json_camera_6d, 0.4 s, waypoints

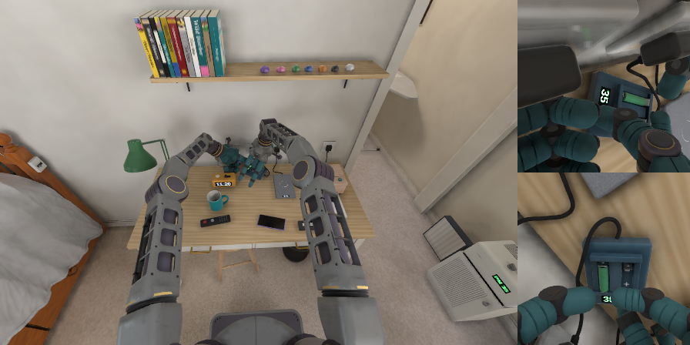R -3 -53 1322, -15 50 85, -49 71 -51, 17, tips 0 -24 208, 37 164 206, 0 21 211, -37 161 210. L -87 -41 1337, 58 34 74, 82 -19 -54, 0, tips 0 0 232, 37 -18 173, 0 -18 174, -37 -18 173. Camera 987, 0 -69 -72
{"right": {"position": [-0.003, -0.053, 1.322], "rotation": [0.860, 0.492, -0.136, -0.487, 0.710, -0.509], "gripper": 0.017, "thumb": [0.000, -0.024, 0.208], "index": [0.037, 0.164, 0.206], "middle": [0.000, 0.021, 0.211], "ring": [-0.037, 0.161, 0.210]}, "left": {"position": [-0.087, -0.041, 1.337], "rotation": [0.042, -0.921, 0.386, 0.817, -0.191, -0.544], "gripper": 0.000, "thumb": [0.000, 0.000, 0.232], "index": [0.037, -0.018, 0.173], "middle": [0.000, -0.018, 0.174], "ring": [-0.037, -0.018, 0.173]}}

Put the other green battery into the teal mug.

{"right": {"position": [-0.008, -0.031, 1.355], "rotation": [0.859, 0.490, -0.147, -0.493, 0.713, -0.499], "gripper": 0.017, "thumb": [0.000, -0.024, 0.208], "index": [0.037, 0.164, 0.206], "middle": [0.000, 0.021, 0.211], "ring": [-0.037, 0.166, 0.205]}, "left": {"position": [-0.087, -0.037, 1.340], "rotation": [0.046, -0.920, 0.390, 0.820, -0.188, -0.541], "gripper": 0.000, "thumb": [0.000, -0.002, 0.231], "index": [0.037, -0.018, 0.174], "middle": [0.000, -0.018, 0.174], "ring": [-0.037, -0.018, 0.174]}}
